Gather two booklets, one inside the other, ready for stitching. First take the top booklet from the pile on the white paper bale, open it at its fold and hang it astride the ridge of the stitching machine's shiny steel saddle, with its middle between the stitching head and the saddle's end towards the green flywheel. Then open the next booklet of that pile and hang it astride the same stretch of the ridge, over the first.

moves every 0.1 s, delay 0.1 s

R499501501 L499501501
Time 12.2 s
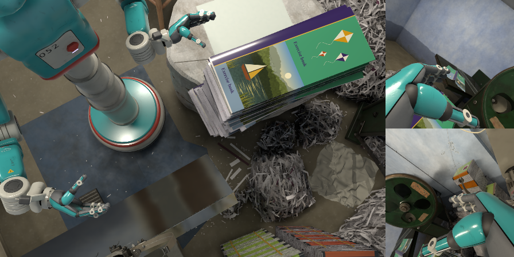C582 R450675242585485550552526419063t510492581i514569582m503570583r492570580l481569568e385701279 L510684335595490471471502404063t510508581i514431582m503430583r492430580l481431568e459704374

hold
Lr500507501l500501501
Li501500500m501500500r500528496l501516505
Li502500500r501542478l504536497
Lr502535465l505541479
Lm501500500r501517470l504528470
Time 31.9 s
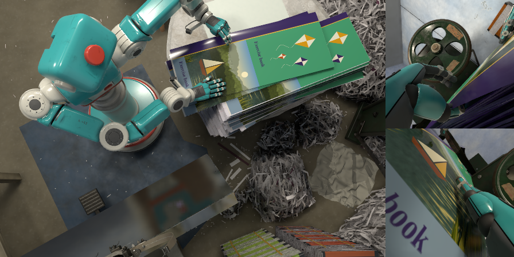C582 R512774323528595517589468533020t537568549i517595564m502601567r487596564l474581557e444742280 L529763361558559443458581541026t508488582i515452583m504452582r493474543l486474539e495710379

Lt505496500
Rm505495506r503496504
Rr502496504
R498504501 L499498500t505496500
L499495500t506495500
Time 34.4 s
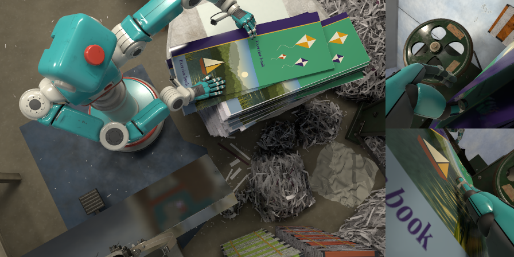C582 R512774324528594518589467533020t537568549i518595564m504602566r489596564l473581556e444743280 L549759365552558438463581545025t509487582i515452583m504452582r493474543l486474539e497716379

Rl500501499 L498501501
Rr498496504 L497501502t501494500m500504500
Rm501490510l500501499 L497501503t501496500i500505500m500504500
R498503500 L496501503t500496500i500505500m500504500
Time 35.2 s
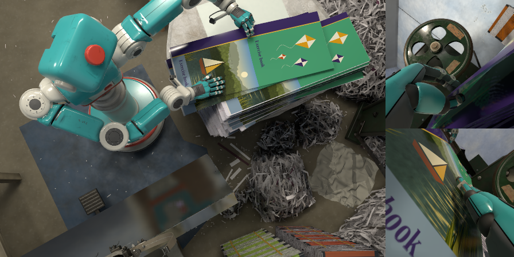C582 R512771324527595518589468533017t537568549i517595564m504595573r487591570l473582556e444741279 L547760366552558438463581545006t510478583i516463583m504461582r493474543l486474539e497716379

R488486478504506502500m499496503r500502497 Lt500493499i500506499m500504500
R484487468506508502500m499504496r501504495 L498500500t500492499i500506498m500505500
R483489466506508502500m499507494 Lt500496500i500507498m500505500
R485492473505507502500m499507494 Lt500497499m500506500
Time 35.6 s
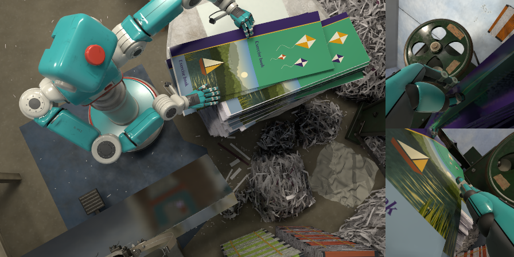C582 R506765312526594522593469521017t537568549i517595564m503596573r488592569l473582556e437740268 L547760366552558438463581545004t510479584i517466583m505464584r493474543l486474539e497716379

R491496485m500506494r500503496 Lm500507499
Lt500489497i497505498m499505498
Rr500503497 Lt503470488i494511495m498510493r500500499l500500499
Lt506457473i490517489m497517486r500500498l500500498
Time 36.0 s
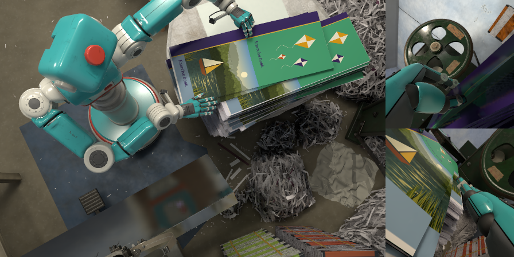C582 R505764308526594523594469517020t537568549i517595564m503601567r488593568l473582556e435739265 L547760366552558438463581545002t510479583i517468583m504466584r493474543l486474539e497716379

Lt509454462i488521485m497521481
Rr500502497 Lr500500498l501500498
Lr500500498
R500501500 Lm497522482l501500498
Rr500501499 Lr500500498
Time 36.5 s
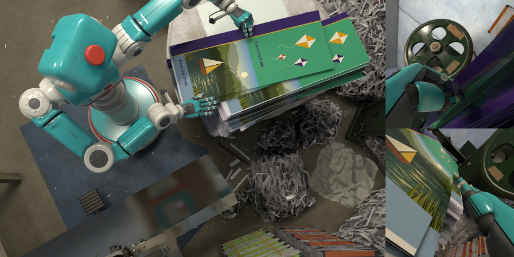C582 R505764308526594523594470517020t537569549i517595564m503602567r488595566l473582556e435739265 L547760366552558438463581545000t510477583i517468583m504466584r493474541l486474537e497716379

Rr500502498
Lr500500498l500500499
hold
R498498500r500501499 L499497500
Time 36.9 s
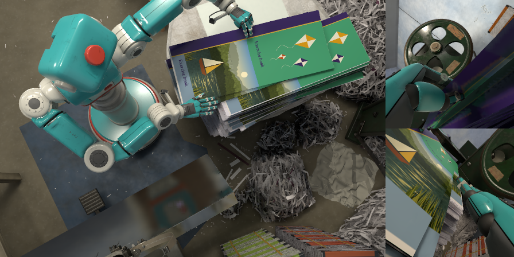C582 R505764308526594523594470517020t537569549i517595564m503602567r488596564l473582556e435739265 L547760366552558437463581545000t510477583i517468583m504466584r493474539l486474535e497716379

R498493501e500490501 L499492501r500499499l500499499e500491500
R499486501e500481502 L498486501e498485502
R499480500e500474502 L498480501e496480504
R498477500500500499500e499472501 L499476500r500499499e496477504
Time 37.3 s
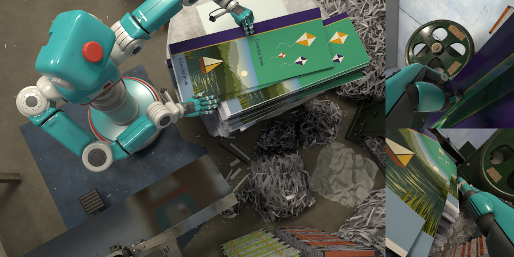C582 R505758308526594523594469517020t537569549i517595564m503602567r488597563l473582556e435732265 L547754366552558438463581545000t510477583i517468583m504466584r494473538l486473534e496710380

R498477500e499473502 L499476500l500499499e496477504
R499479500e499475503 L498479500e497479504
R499479500e500474503 L498479500r500499500e497479504
R498481501e500476503 L498480500e497480504
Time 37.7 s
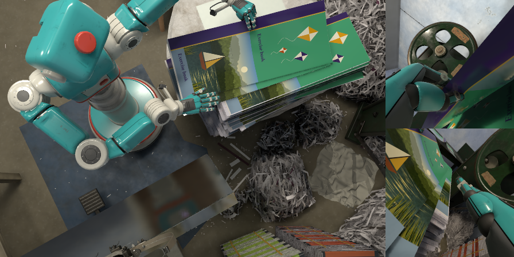C582 R505748308527593523593469517020t537569549i517595564m503602567r488597563l473582556e434721266 L547744366552558438463581545000t510477583i517468583m504466584r494472537l486472533e495700382

R498483501e500478503 L499481501r500499500e498482503
R499483500e500479503 L499483501e499483503
R499480500e500477503 L499480500e498480503
R498480500e500476503 L498479500e498479503
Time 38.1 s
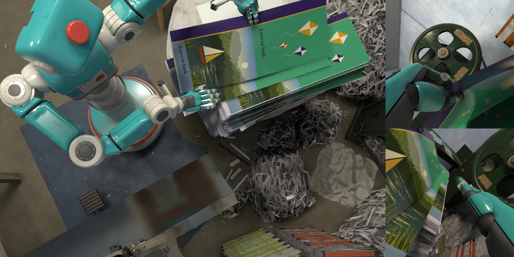C582 R505741308527593523593469518020t537569549i517595564m503602567r488597563l473582556e434714267 L547737366552558438463581545000t510477583i517468583m504466584r494472537l486472533e494695383

R498481500e500477503 L498480500e498480503
R499482500e500477503 L498481500e498482503
R499483500e500479503 L499482500e498482503
R498482500e500478503 L499481501e498481503
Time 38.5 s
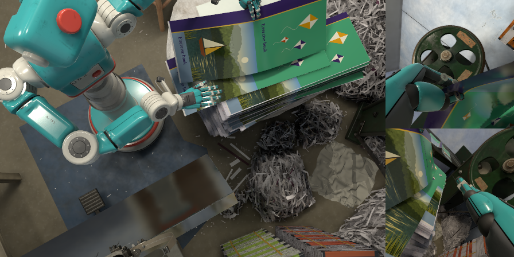C582 R505732308527594523593469517020t537569549i517595564m503602567r488597563l473582556e433702268 L547727366552559438463581545000t510477583i517468583m504466584r494472537l486472533e493684385

R498483500e500478503 L499482500e499482503
R498489500e500482504 L498488500e500487502
L498495500e500495502
hold
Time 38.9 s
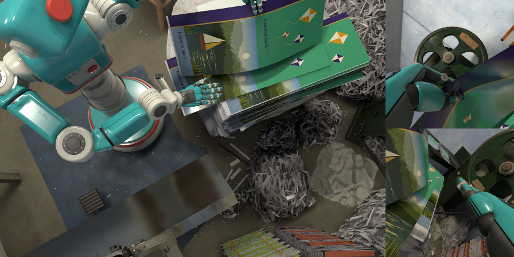C582 R505727308527593523593469517020t537569549i517595564m503602567r488597563l473582556e433695269 L547722366552559438463581545000t510477583i517468583m504466584r494472537l486472533e493679386

R499500500
R499499500500500500500
hold
hold
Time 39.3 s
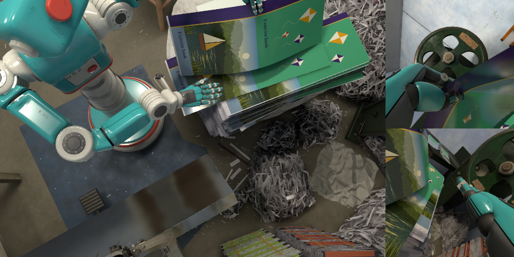C582 R505727308527594523593469517020t537569549i517595564m503602567r488597563l473582556e433695269 L547722366552559438463581545000t510477583i517468583m504466584r494472537l486472533e493679386

hold
hold
hold
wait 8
Le497502504
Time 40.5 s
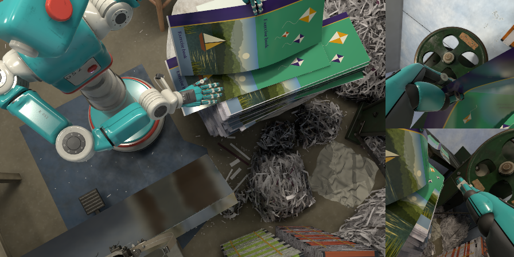C582 R505727308527594523593469517020t537569549i517595564m503602567r488597563l473582556e433695269 L547722366552559438463581545000t510477583i517468582m504466584r494472537l486472533e493679386

Le493503508
hold
Le495504507
Li488521485e492506510
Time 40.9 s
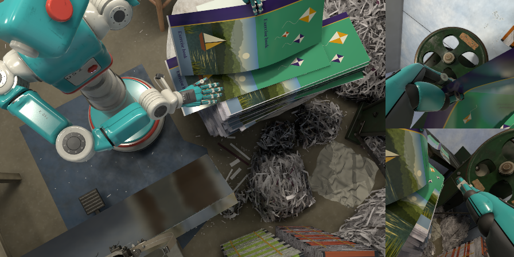C582 R505727308527594523593469517020t537569549i517595564m503602567r488597563l473582556e433695269 L547722366552559438463581545000t510477583i517468582m504466584r494472537l486472533e490680389

Le491506510
Le492506508
Le492507508
Le493509508
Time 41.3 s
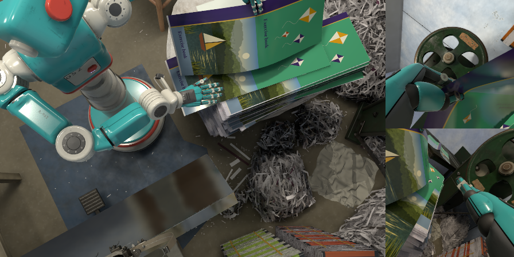C582 R505727308527594523593469517020t537569549i517595564m503602567r488597563l473582556e433695269 L547722366552559438463581545000t510477583i517468582m504466584r494472537l486472533e486683393

Le493509507
Le491509507
Le491510507
R496498497501501500500 L499499499e492508505
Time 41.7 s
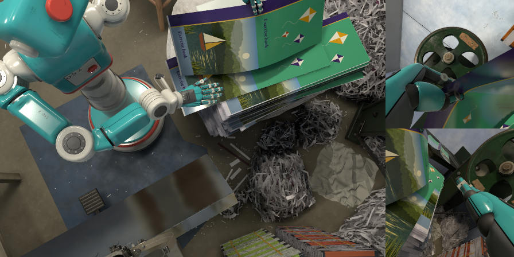C582 R505727308527594523593469517020t537569549i517595564m503602567r488597563l473582556e433696269 L547722366552559438463581545000t510477583i517468582m504466584r494472537l486472533e483685395

R492493489503504499500 L500498496501500499500e497504502
R488488480505507498500 L500497493502500499500e498500501
R486485473506508497500 L500495491503500498500
R484483469507509497500 L501495490503500498500
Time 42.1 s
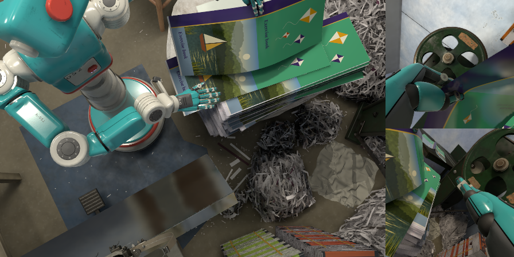C582 R502723302530592526594467509020t537569549i517595564m503602567r488597563l473582556e427695263 L548721364553559439463580547000t510477583i517468582m504466584r494472537l486472533e481687397

R482480466509511497500 L503495488504500498500
R480479462510512496500 L503494487504500498500
R479478460510512496500 L504493485504501497500
R478476459510513496500 L506492481503501497500
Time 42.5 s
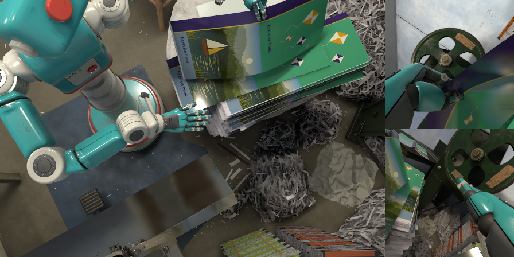C582 R495714286540586532592462489020t537569549i517595564m503602567r488597563l473582556e413694254 L550719359554561443466579552000t510477583i517468582m504466584r494472537l486472533e482686396

R478475458510514496500 L511492475503500498500
R477475458511514496500 L514490469503500498500
R476475459511514496500 L514488466503500498500
R476474461511514495500 L510485465503499499500
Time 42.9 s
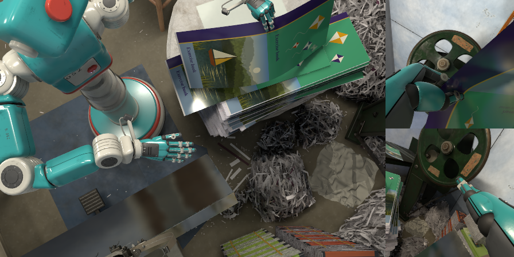C582 R486703269551578536585460465020t537569549i517595564m503602567r488597563l473582556e399691250 L555715347556562445469577556000t510477583i517468583m504466584r494472537l486472533e487687392

R476474463511514495500 L505480464504498500500
R476475466511513496500 L500476463504497501500
R476476470510513497500 L495474461505496502500
R477476475509512496500 L492472459506495503500
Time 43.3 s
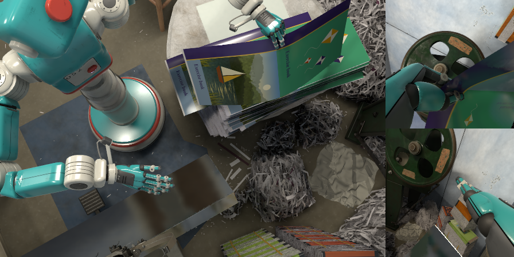C582 R476691253563568536573463442020t537569549i517595564m503602567r488597563l473582556e388688250 L557706331557566451466573559000t510477583i517468582m504466584r494472537l486472533e491686389

R478477481509511496500 L490472457506495503500
R478478485509511497500 L490475457507495504500
R476478490509512497500 L491479458508496504500
R473477494510513496500 L492482458509496504500
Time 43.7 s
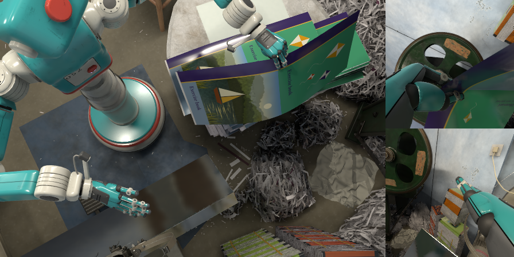C582 R467681245573560533560469426020t537569549i517595564m503602567r488597563l473582556e380686251 L554695313556574462458565564000t510477583i517468583m504466584r494472537l486472533e498687380

R470475497511513495500 L492484457511495505500
R469475500511514495500e478488509 L492485456513495506500
R468475503511514496500 L492486455515496507500
R468476505512514496500 L493487455515497508500
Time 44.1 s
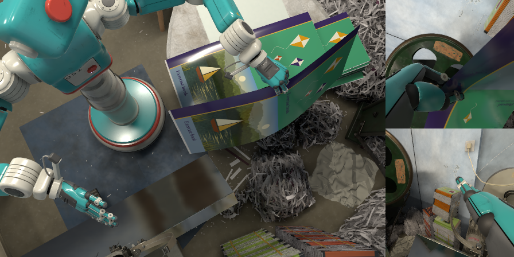C582 R457671244581551527544477413020t537569549i517595564m503602567r488597563l473582556e373683253 L552690297553582477450552570000t510477583i517468583m504466584r494472537l486472533e505688364

R467476506512514495500 L494489457514497507500
R467476507511514495500 L495491460512498505500
R468477509511514496500 L497494464507499503500
R470478510511513496500 L500498469501499500500
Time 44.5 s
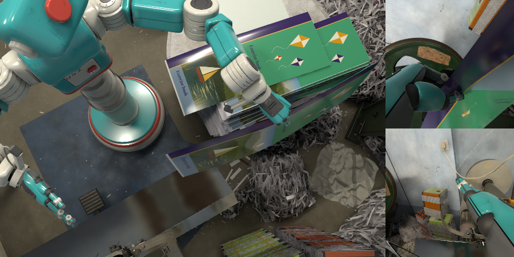C582 R444660246589542517523491403020t537569549i517595564m503602567r488597563l473582556e365679257 L550685279544589496443531576000t510477583i517468583m504466584r494472537l486472533e505682338

R472480509510512496500 L504500473493500495500
R474482509509512497500 L506500476487501492500
R477483509508510497500 L506501480485501491500
R480486507507508497500 L504501484487501492500
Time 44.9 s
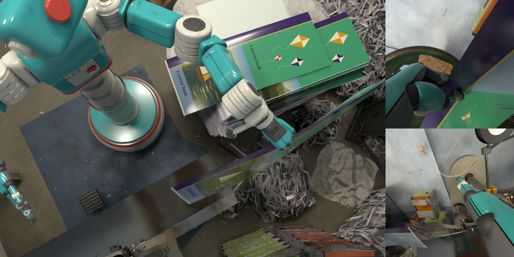C582 R431650249594534504502507400020t537569549i517594564m503602567r488597563l473582556e362675260 L552684265550586488446542572000t510477583i517468583m504466584r494472537l486472533e500682326

R484489505505507498500 L502500490492501495500
R488492504504505499500 L501500494
L501500496
L501500497
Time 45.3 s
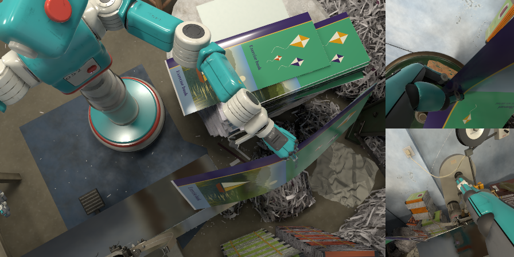C582 R425645251595532498493514401020t537569549i517594564m503602567r488597563l473582556e362673261 L554684260555581479449552568000t510477583i517468583m504466584r494472537l486472533e499682323

R499501501 L500500498
hold
L499499501
hold
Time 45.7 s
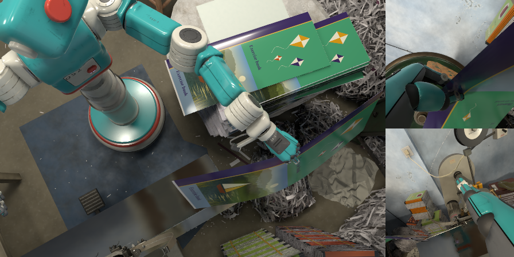C582 R425645251595532498493514401020t537569549i517594564m503602567r488597563l473582556e362673261 L554684259555581479449552568000t510477583i517468583m504466584r494472537l486472533e498681322

L498500501
hold
hold
hold
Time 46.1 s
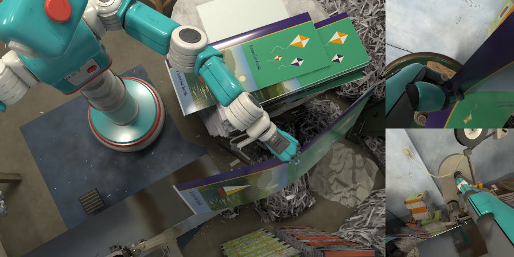C582 R425645251595532498493514401020t537569549i517594564m503602567r488597563l473582556e362673261 L554684259555581479449552568000t510477583i517468583m504466584r494472537l486472533e498681321

hold
hold
hold
hold
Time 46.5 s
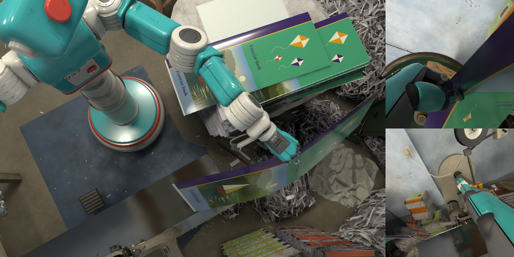C582 R425645251595532498493514401020t537569549i517594564m503602567r488597563l473582556e362673261 L554684259555581479449552568000t510477583i517468583m504466584r494472537l486472533e498681321

hold
hold
hold
hold
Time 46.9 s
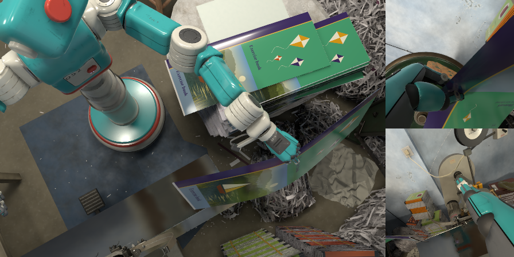C582 R425645251595532498493514401020t537569549i517594564m503602567r488597563l473582556e362673261 L554684259555581479449552568000t510477583i517468583m504466584r494472537l486472533e498681321

hold
hold
hold
hold
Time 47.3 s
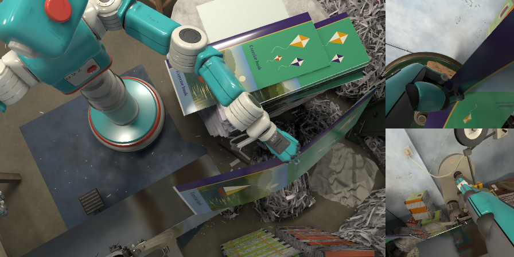C582 R425645251595532498493514401020t537569549i517595564m503602567r488597563l473582556e362673261 L554684259555581479449552568000t510477583i517468583m504466584r494472537l486472533e498681321

hold
hold
hold
hold
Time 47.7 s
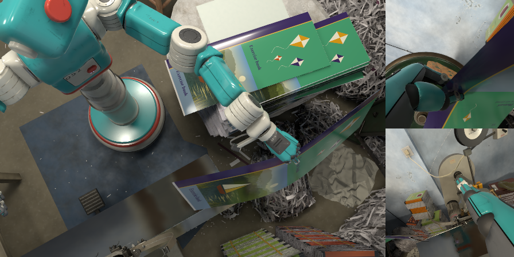C582 R425645251595532498493514401020t537569549i517594564m503602567r488597563l473582556e362673261 L554684259555581479449552568000t510477583i517468583m504466584r494472537l486472533e498681321

hold
hold
hold
hold
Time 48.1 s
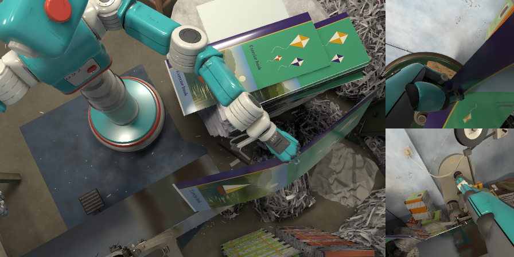C582 R425645251595532498493514401020t537569549i517595564m503602567r488597563l473582556e362673261 L554684259555581479449552568000t510477583i517468583m504466584r494472537l486472533e498681321

hold
hold
hold
hold
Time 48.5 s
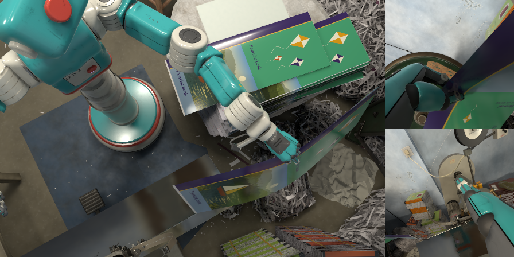C582 R425645251595532498493514401020t537569549i517594564m503602567r488597563l473582556e362673261 L554684259555581479449552568000t510477583i517468583m504466584r494472537l486472533e498681321

hold
hold
hold
L497499503500498500500
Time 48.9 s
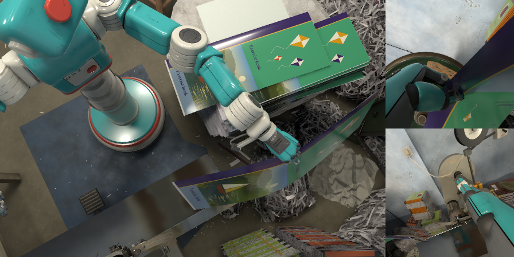C582 R425645251595532498493514401020t537569549i517594564m503602567r488597563l473582556e362673261 L554684259555581479449552568000t510477583i517468583m504466584r494472537l486472533e498681321

L496498504501497499500
L495498505502496499500
L494498505503495499500
L493498506503495499500
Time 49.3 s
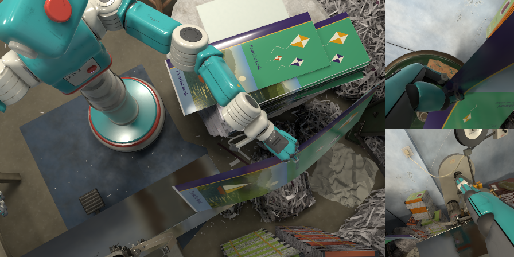C582 R425645251595532498493514401020t537569549i517594564m503602567r488597563l473582556e362673261 L553684260557581484446551567000t510477583i517468583m504466584r494472537l486472533e498681323

L493498506503495499500
L494498506503494500500
L494497506503494500500
L495498505503496499500
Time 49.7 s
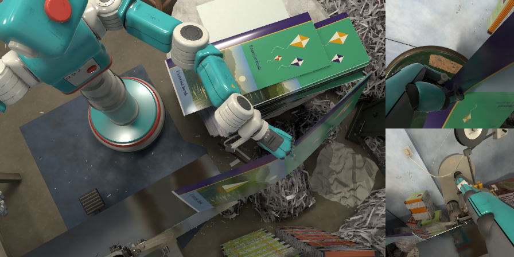C582 R425645251595532498493514401020t537569549i517594564m503602567r488597563l473582556e362673261 L552683262558581491442549565000t510477583i517468583m504466584r494472537l486472533e499681323

L496499504502497499500
hold
hold
hold
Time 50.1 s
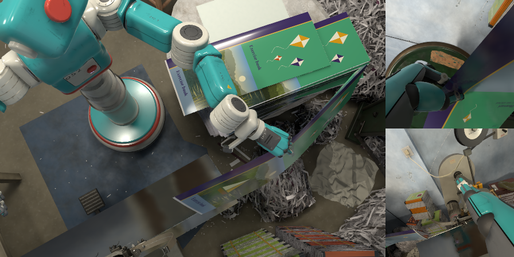C582 R425645251595532498493514401020t537569549i517594564m503602567r488597563l473582556e362673261 L551682264559581496439547564000t510477583i517468583m504466584r494472537l486472533e499681323

hold
L498499501
hold
hold
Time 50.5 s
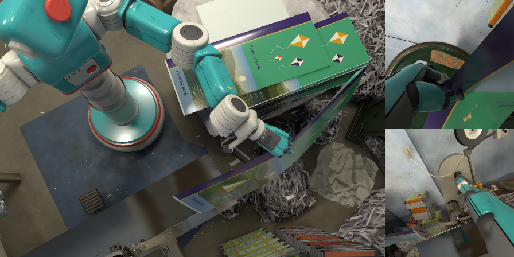C582 R425645251595532498493514401020t537569549i517594564m503602567r488597563l473582556e362673261 L551682264559581496439547564000t510477583i517468583m504466584r494472537l486472533e499681323

hold
hold
hold
hold
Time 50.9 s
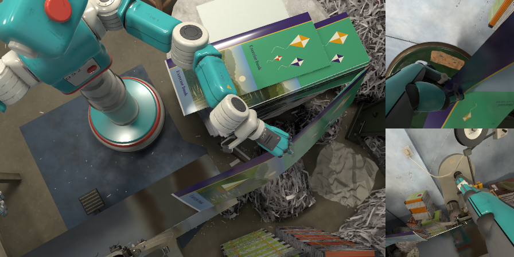C582 R425645251595532498493514401020t537569549i517594564m503602567r488597563l473582556e362673261 L550682264559581496439547564000t510477583i517468583m504466584r494472537l486472533e499681323

hold
hold
hold
hold
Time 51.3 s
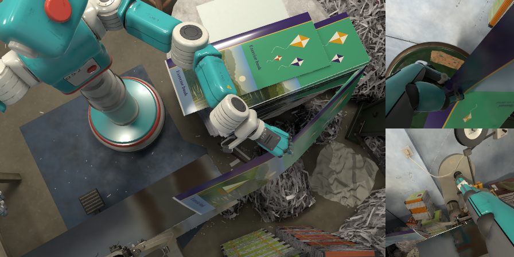C582 R425645251595532498493514401020t537569549i517594564m503602567r488597563l473582556e362673261 L550682264559581496439547564000t510477583i517468583m504466584r494472537l486472533e499681323

hold
hold
hold
hold
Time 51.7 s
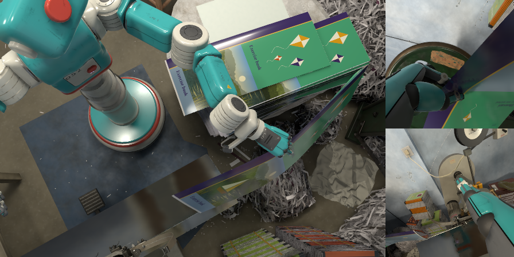C582 R425645251595532498493514401020t537569549i517594564m503602567r488597563l473582556e362673261 L550682264559581496439547564000t510477583i517468583m504466584r494472537l486472533e499681323

hold
hold
hold
L499501500
L499501499
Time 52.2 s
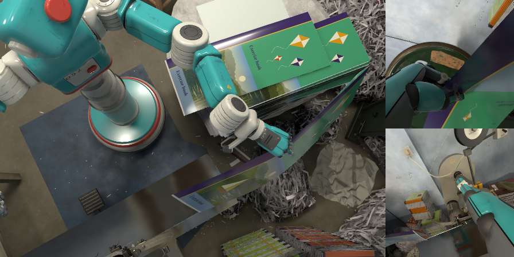C582 R425645251595532498493514401020t537569549i517594564m503602567r488597563l473582556e362673261 L550682264559581496439547564000t510477583i517468583m504466584r494472537l486472533e499681323

L500501498
L500501498
L499502498
L499502499501500499500
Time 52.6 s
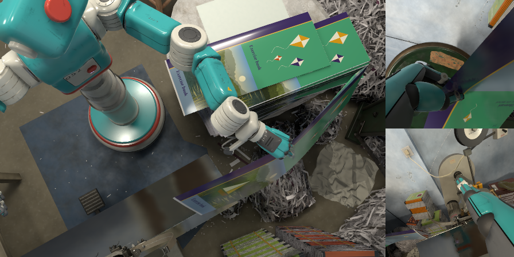C582 R425645251595532498493514401020t537569549i517594564m503602567r488597563l473582556e362673261 L551683263559581496439547564000t510476583i517468583m504466584r494472537l486472533e498681321

L498503500
L498505501501500498500
L498507501501500498500
L497508500502500498500
